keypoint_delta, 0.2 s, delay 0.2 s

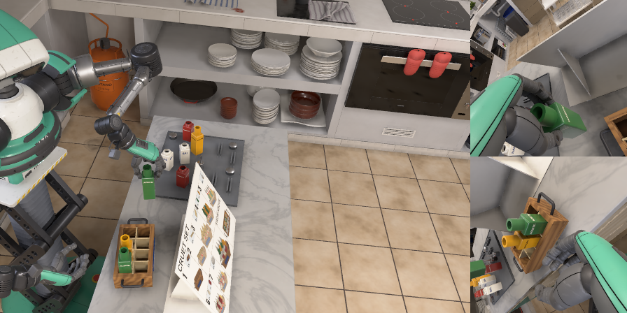R -361 1093 783, 30 7 95, 63 74 -26, 30, tips 15 24 125, 21 70 125, 4 69 125, -12 70 122, -28 72 109. L -191 993 1021, 0 100 1, -99 0 -16, 32, tips 14 -22 124, 24 -69 125, 6 -69 125, -10 -43 56, -22 -42 51. Base. Camera 1232, 6 66 75, 100 -9 0

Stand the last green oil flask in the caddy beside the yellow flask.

R500500500496498500502504498t500500500m500500500r500500500l500499500 L462522402515500505486500496t502474492i498514496m500510497r500500500l501501501 B500500500
